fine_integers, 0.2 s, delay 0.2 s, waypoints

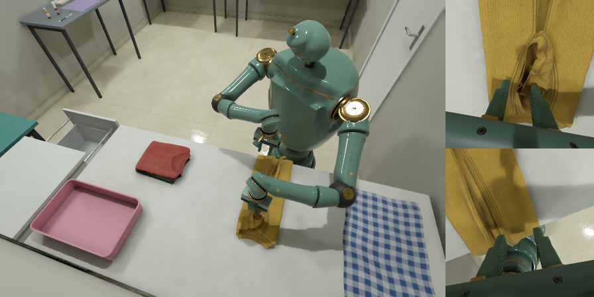R 328 44 102, 0 0 -100, 45 -89 0, 40. L 542 225 57, 0 0 -100, -41 91 0, 30. Base. Camera 858 490 964, -34 -52 -78, -81 58 -3
32824,4421,10199,-30528,-7215,8,4020,54152,22483,5673,6554,-30682,-34,3014,0,0,0

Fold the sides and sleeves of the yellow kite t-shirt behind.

32822,4428,10198,-30529,-7215,8,4020,54315,23117,5172,6559,-30695,50,2003,-4,22,-10
